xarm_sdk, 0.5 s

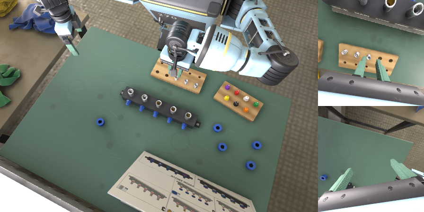R 420 -334 992, 0 0 -100, -93 -37 0, 110. L 404 74 931, 1 0 -100, -10 -100 0, 28. Base. Camera 819 156 1628, -34 -13 -93, -32 95 -1
right.set_servo_cartesian([420.5, -334.4, 991.6, -179.8, 0.1, -68.5])
right.set_gripper_position(850)
left.set_servo_cartesian([404.0, 74.4, 930.8, -179.9, -0.5, -5.7])
left.set_gripper_position(217)
base.move(0.0, 0.0, 0.0)

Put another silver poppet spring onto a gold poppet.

right.set_servo_cartesian([420.5, -334.7, 991.5, -179.9, 0.1, -68.6])
left.set_servo_cartesian([392.8, 81.4, 905.9, -179.9, -0.1, -5.6])
